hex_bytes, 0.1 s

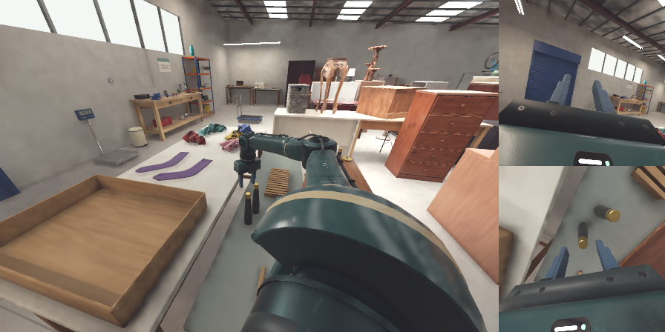R -11 442 649, -3 100 3, 87 1 50, 52. L -556 -1 -70, -72 -45 52, 58 0 81, 42. Base. Head -60 29. Camera 684, 0 48 88, 100 0 0

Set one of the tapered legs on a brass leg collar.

7F281382A7F77CF80C87F8008008008008008009E7800800800800800
